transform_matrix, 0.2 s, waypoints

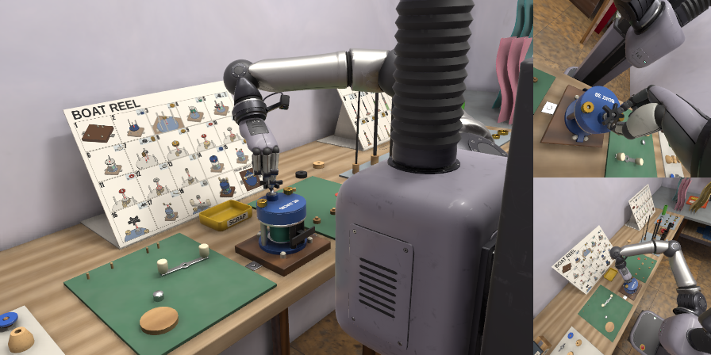R 412 -125 132, 0 0 -100, -89 45 0, 7, tips 12 26 105, 13 54 105, 5 37 56, -9 35 50. Base. Camera -158 409 429, 69 -64 -35, -69 -72 -5
matrix: -0.447 -0.894 -0.001 0.412 -0.894 0.447 0.005 -0.125 -0.004 0.003 -1.000 0.132; gripper: 0.007; thumb: 0.012 0.026 0.105; index: 0.013 0.054 0.105; middle: 0.005 0.037 0.056; ring: -0.009 0.035 0.050
base: 0.000 0.000 0.000

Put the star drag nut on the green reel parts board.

matrix: -0.447 -0.894 -0.001 0.412 -0.894 0.447 0.005 -0.125 -0.004 0.003 -1.000 0.137; gripper: 0.000; thumb: 0.013 0.030 0.104; index: 0.013 0.049 0.104
